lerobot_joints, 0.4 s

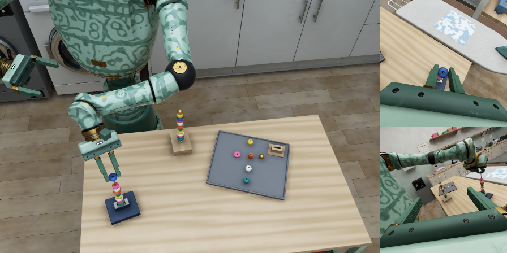R joints 23 55 -39 120 146 -49 124, 345 -83 317, 2 100 -7, 99 -3 -14, 110. L joints 75 27 -86 88 72 -117 -39, 586 218 229, 51 46 -73, 67 -75 0, 25. Torso joints 474. Base. Camera 1075 565 1204, -59 -14 -80, -23 97 0
{"right_j1.pos": 23.5, "right_j2.pos": 54.7, "right_j3.pos": -39.5, "right_j4.pos": 120.5, "right_j5.pos": 145.9, "right_j6.pos": -49.4, "right_j7.pos": 123.9, "right_grip.pos": 100, "left_j1.pos": 74.8, "left_j2.pos": 27.1, "left_j3.pos": -85.6, "left_j4.pos": 87.5, "left_j5.pos": 71.5, "left_j6.pos": -117.1, "left_j7.pos": -38.8, "left_grip.pos": 22, "t1.pos": 473.7, "forward.pos": 0.0, "left.pos": 0.0, "turn_left.pos": 0.0}

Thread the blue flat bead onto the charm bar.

{"right_j1.pos": 23.5, "right_j2.pos": 54.6, "right_j3.pos": -39.5, "right_j4.pos": 120.5, "right_j5.pos": 145.9, "right_j6.pos": -49.4, "right_j7.pos": 123.9, "right_grip.pos": 100, "left_j1.pos": 72.6, "left_j2.pos": 26.4, "left_j3.pos": -86.8, "left_j4.pos": 85.2, "left_j5.pos": 67.4, "left_j6.pos": -112.9, "left_j7.pos": -40.0, "left_grip.pos": 19, "t1.pos": 473.7, "forward.pos": 0.3, "left.pos": -0.1, "turn_left.pos": 0.0}
